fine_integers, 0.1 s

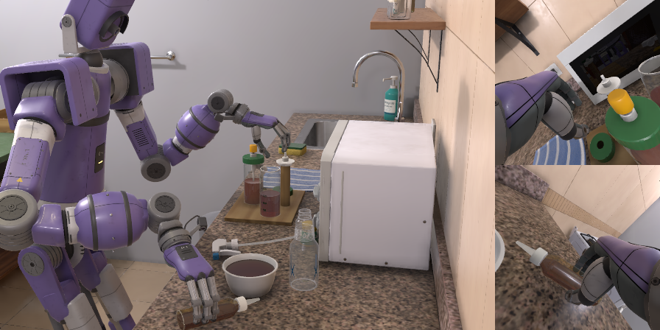R 448 -424 31, 19 -22 -96, 63 -72 29, 36, tips 16 19 124, 21 70 125, 4 70 125, -13 69 122. L 455 318 154, 37 0 -93, -93 0 -37, 38, tips 15 -20 124, 21 -73 125, 4 -73 125, -12 -74 122. Base. Camera 763 -1443 646, -21 93 -29, 98 21 -1
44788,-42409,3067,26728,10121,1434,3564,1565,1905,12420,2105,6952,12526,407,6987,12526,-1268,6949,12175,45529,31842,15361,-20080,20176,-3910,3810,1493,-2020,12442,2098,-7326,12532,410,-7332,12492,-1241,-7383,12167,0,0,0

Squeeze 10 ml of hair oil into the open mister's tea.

44925,-41912,7368,26650,10338,1594,2064,1558,3195,12248,2104,6171,12362,409,6506,12431,-1259,6771,12076,45522,31856,15403,-20074,20171,-3915,3841,1503,-1988,12446,2096,-7341,12534,412,-7345,12497,-1243,-7424,12165,-2,-16,0
